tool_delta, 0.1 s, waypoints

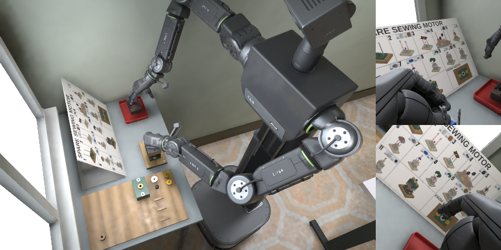R -130 1028 813, 0 100 0, -93 0 -36, 81, tips 13 -11 103, 20 89 104, 5 89 106, -8 33 56, -18 33 50. L -73 1046 634, -9 78 62, 99 10 1, 1, tips 12 -31 105, 21 -45 106, 5 -44 106, -9 -36 47, -18 -35 43. Base. Camera 1220, 6 83 55, 100 -8 0

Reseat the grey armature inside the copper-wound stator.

R499500500500500500500t500500500i500500500m500500500r500500500l500500500 L500500505500500500499t503488496i498506498m500504498r500501500l501501501 B500500500
